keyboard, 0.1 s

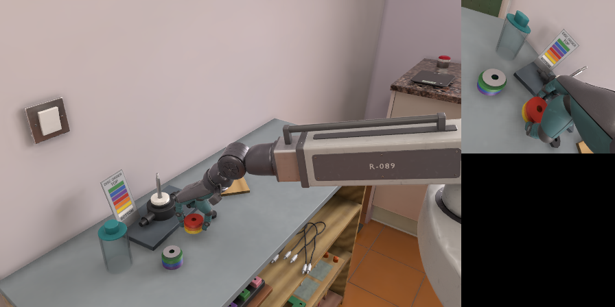R -102 634 774, 0 100 1, -94 0 35, 42, tips 15 16 122, 24 74 123, 6 73 123, -8 29 71, -16 30 62. Base. Camera 1535, 0 48 87, 100 1 0

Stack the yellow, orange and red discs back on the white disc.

> a6 r18 w5 x15 ring 0 0 -1
